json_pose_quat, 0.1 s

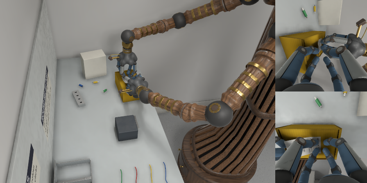R 775 -111 113, 0 0 -100, -42 -91 0, 26, tips 0 -25 179, 24 0 179, 0 21 179, -22 0 179. L 734 -1 138, 32 -87 -37, 75 -1 66, 27, tips 0 24 179, 24 0 178, 0 -22 179, -24 0 179. Base. Camera 695 1207 1100, 0 -76 -65, -100 -4 5
{"right": {"position": [0.775, -0.111, 0.113], "rotation": [0.002, -0.976, 0.217, -0.001], "gripper": 0.026, "thumb": [0.000, -0.025, 0.179], "index": [0.024, 0.000, 0.179], "middle": [0.000, 0.021, 0.179], "ring": [-0.022, 0.000, 0.179]}, "left": {"position": [0.734, -0.001, 0.138], "rotation": [0.547, 0.699, 0.445, -0.121], "gripper": 0.027, "thumb": [0.000, 0.024, 0.179], "index": [0.024, 0.000, 0.178], "middle": [0.000, -0.022, 0.179], "ring": [-0.024, 0.000, 0.179]}, "base": [0.000, 0.000, 0.000]}

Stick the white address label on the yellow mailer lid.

{"right": {"position": [0.774, -0.111, 0.109], "rotation": [-0.001, -0.976, 0.217, 0.001], "gripper": 0.030, "thumb": [0.000, -0.028, 0.181], "index": [0.027, 0.000, 0.180]}, "left": {"position": [0.724, 0.029, 0.145], "rotation": [0.547, 0.699, 0.444, -0.123], "middle": [0.000, -0.023, 0.179], "ring": [-0.025, 0.000, 0.179]}}
